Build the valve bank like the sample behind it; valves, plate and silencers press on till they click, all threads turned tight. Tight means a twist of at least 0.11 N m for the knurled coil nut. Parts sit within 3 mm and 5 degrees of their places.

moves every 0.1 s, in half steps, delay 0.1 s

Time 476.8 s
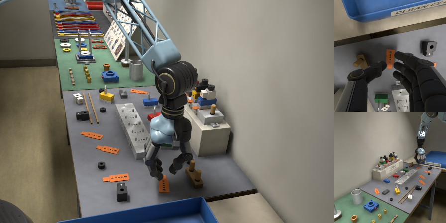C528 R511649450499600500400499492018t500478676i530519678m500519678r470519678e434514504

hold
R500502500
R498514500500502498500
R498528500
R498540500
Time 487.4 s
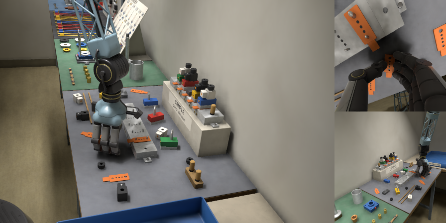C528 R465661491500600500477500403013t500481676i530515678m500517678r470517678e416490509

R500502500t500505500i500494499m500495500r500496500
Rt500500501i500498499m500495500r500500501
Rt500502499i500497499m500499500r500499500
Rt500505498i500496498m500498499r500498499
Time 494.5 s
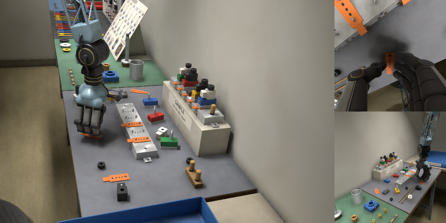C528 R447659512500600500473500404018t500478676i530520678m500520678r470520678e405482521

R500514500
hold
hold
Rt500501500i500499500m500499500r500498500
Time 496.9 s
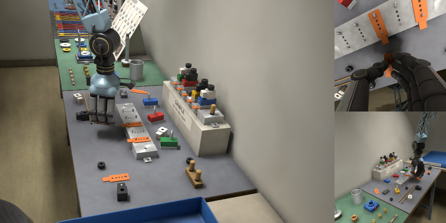C528 R458650520500600500494500400007t500484676i530514678m500514678r470513679e402480526

R579488562500458500500
R564498554500464500500
R546506536502474500500
R530512520502484498500
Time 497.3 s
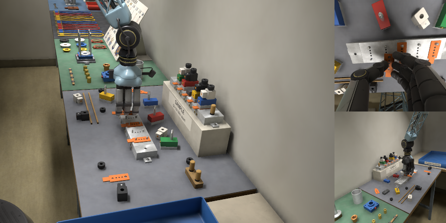C528 R475647533499600499525500403007t500484676i530514678m500514678r470513679e406485530

R515510510500492498500
hold
hold
hold
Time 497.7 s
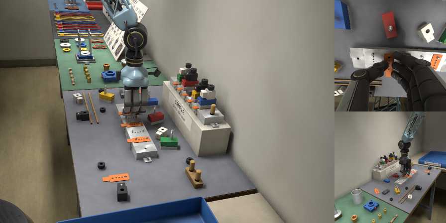C528 R479649536499600499533500406007t500484676i530514678m500514678r470513679e409488531

hold
hold
R500502500502500500500
R498506500
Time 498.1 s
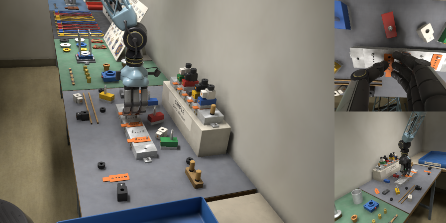C528 R479648536500600500533500406007t500484676i530514678m500514678r470513679e409488531

R498510500
R498510502
R498510502
R500510500
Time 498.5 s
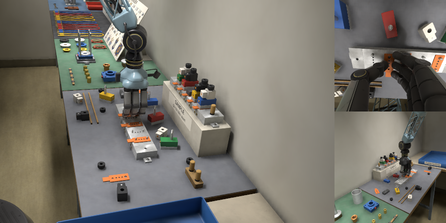C528 R478650536500600500533500406007t500484676i530514678m500514678r470513679e410489531

R500512500
R500512500
R500512500
R500512502
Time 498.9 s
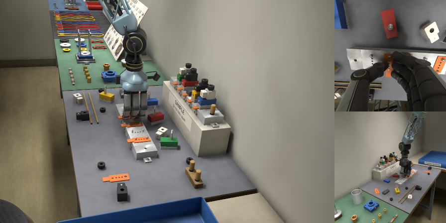C528 R478653536500600500533501406007t500484676i530514678m500514678r470513679e411490531

R500508502
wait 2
Rt500507497i500497498m500497498r500495498
Rt500502498i500500499m500501499r500500499
Rt500496499i500504499m500504499r500504499
Rt500494500i500505500m500505500r500506500
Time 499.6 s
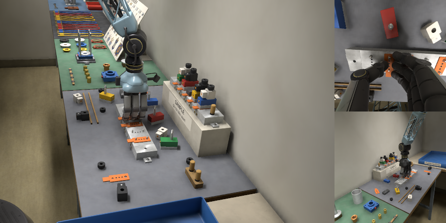C528 R478654536499600500533501406007t500484676i530515678m500514678r470514678e412491531

Rm500505501
Rt500495501
hold
Rt500499500
hold
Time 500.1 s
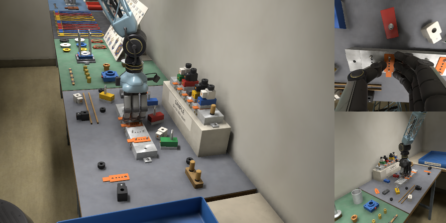C528 R478654536500600500533501406018t500478676i530519678m500520678r470519678e412491531

hold
R500486502500496498500
R499472508500492498500
R499466524500476500500e485482490
R499472542500458502500
R502474563500438500500
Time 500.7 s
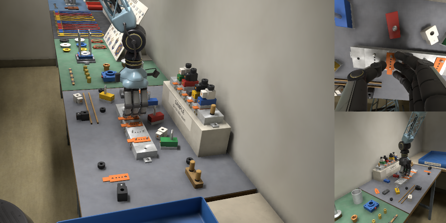C528 R478650539500600501540500408018t500478676i530519678m500520678r470519678e409488530

R500476581500422500500
R500480595500408500500
R502486601500400500500
R501488605500396500500
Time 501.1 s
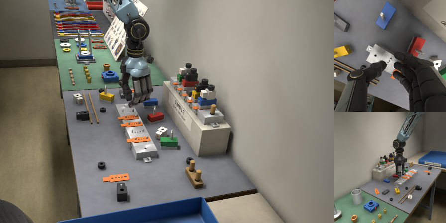C528 R478645554500600500581500442018t500478676i530519678m500520678r470519678e408487531

R499490607500396500500
R501494607500396498500
R501496607502396498500
R499500607502394500500
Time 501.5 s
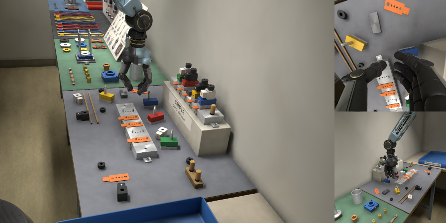C528 R479643576500600500599500513018t500478676i530519678m500520678r470519678e410491534

R501502605500396500500e533540506
R500508599500402500500e535544510
R501510591502410500500
R501514577502424500500
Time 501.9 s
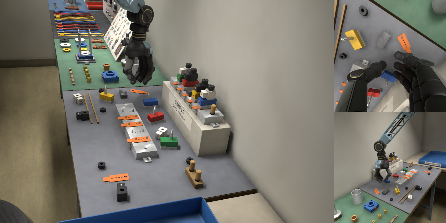C528 R479643598500600499564500577018t500478676i530519678m500520678r470519678e417499536

R500518563502438498500
R499520542500458498500
R499520524500474500500
R501514512
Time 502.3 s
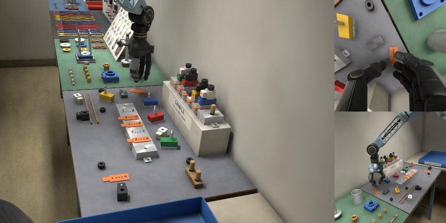C528 R479647611500600500524500597018t500478676i530519678m500520678r470519678e421507540

hold
hold
hold
hold
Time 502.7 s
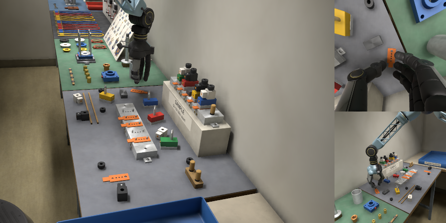C528 R479649613500600500519500598018t500478676i530519678m500520678r470519678e422509540

R500516504
R497534510
R497550512
R497552508
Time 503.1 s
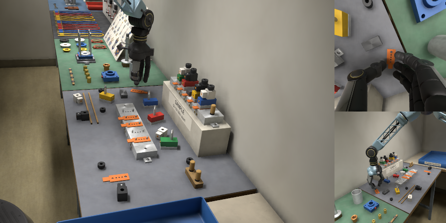C528 R478652613500600500519500598018t500478676i530519678m500520678r470519678e423511542

R498544504
R500530502502500498500
R500516500
hold
